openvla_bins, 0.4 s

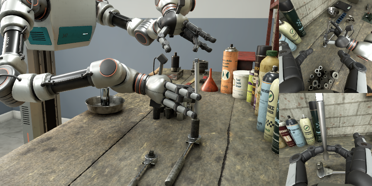R 159 12 745, 92 23 -31, -36 24 -90, 3, tips 0 -12 128, 23 80 145, 0 9 130, -23 83 143. L 131 -141 872, 14 82 -56, -98 4 -18, 69, tips 0 44 145, 23 -100 132, 0 -43 147, -23 -103 129. Base. Camera 342, 0 -97 -26

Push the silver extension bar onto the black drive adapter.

130 129 130 137 126 134 0 128 128 128 128 128 128 128 128 128 128 128 128 128 128 128 128 128 128 141 128 128 128 128 128 128 128 128 128 128 128 128 128 128 128
